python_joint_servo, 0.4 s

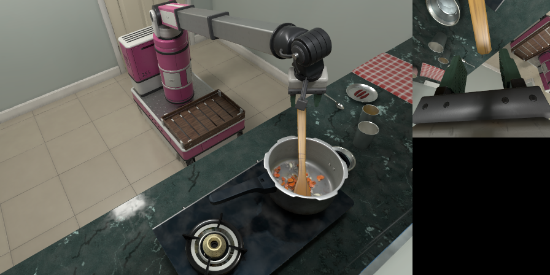R joints 10 108 392 398 11 -112 37, 1176 -195 1153, -4 19 -98, -70 -71 -11, 52. Camera 1564 -762 1709, -58 35 -74, 57 82 -6
arm.servo_j([0.182, 1.888, 0.392, 0.398, 0.192, -1.951, 0.651])
arm.gripper.move(0.052)

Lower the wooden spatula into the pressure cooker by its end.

arm.servo_j([0.140, 1.951, 0.366, 0.373, 0.131, -1.924, 0.668])
